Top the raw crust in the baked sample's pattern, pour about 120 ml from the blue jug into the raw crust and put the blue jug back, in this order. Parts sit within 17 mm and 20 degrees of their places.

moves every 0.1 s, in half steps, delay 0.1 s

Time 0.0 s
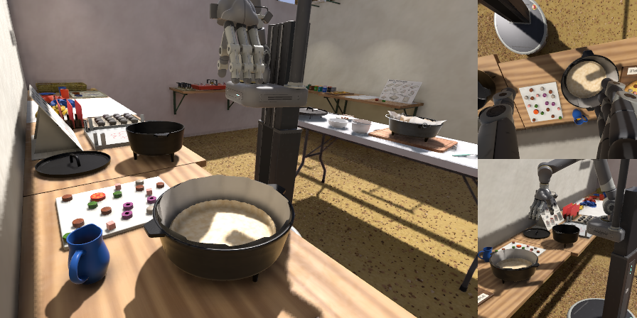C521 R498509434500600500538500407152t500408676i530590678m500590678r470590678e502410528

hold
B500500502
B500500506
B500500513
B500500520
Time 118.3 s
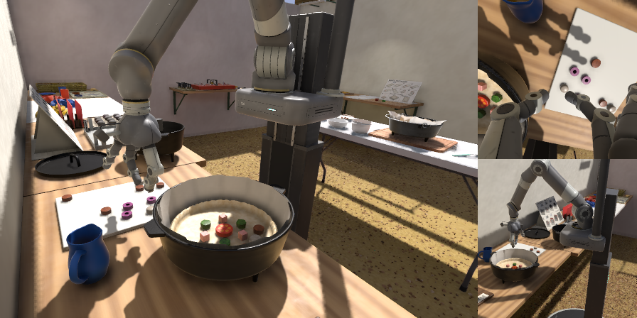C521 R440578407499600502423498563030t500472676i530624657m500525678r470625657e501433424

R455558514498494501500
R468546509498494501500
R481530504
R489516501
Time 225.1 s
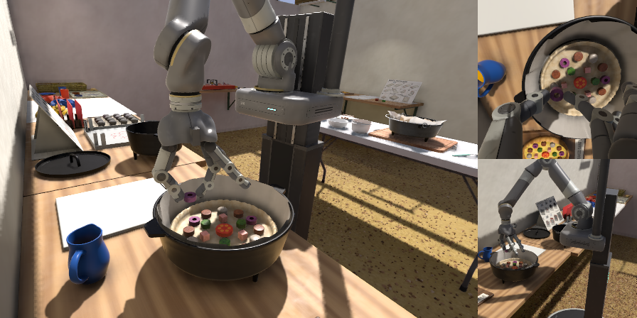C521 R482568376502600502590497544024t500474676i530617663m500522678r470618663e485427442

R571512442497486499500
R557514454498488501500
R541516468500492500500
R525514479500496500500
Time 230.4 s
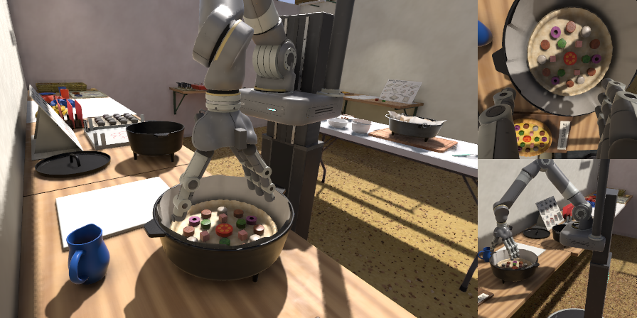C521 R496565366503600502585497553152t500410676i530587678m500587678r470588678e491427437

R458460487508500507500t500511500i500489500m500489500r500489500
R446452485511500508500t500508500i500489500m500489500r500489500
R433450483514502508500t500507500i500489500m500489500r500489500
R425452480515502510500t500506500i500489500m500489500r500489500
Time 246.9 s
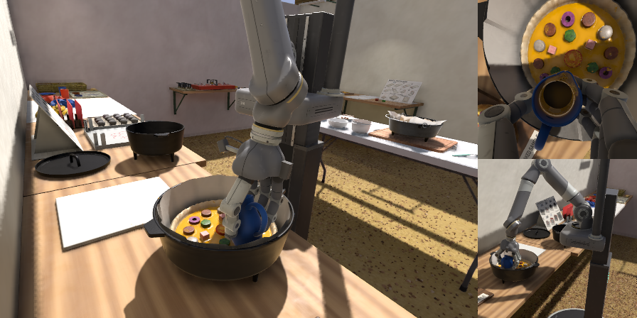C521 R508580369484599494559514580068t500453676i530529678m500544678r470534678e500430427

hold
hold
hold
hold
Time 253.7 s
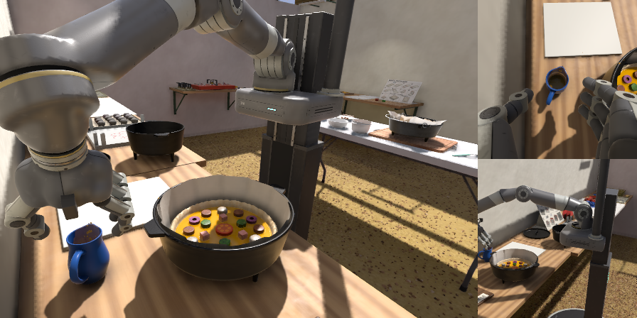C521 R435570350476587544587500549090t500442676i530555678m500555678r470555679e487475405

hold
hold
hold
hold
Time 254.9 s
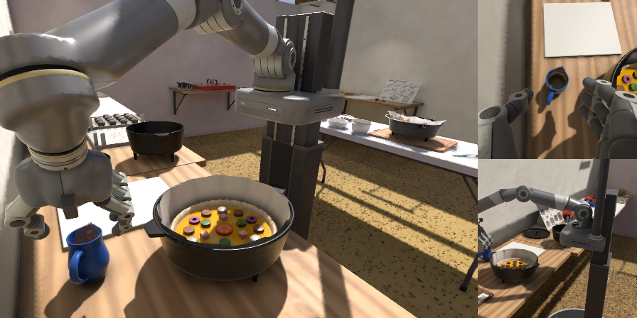C521 R435569349476587544587500549090t500442676i530555678m500555678r470555679e487475405

done
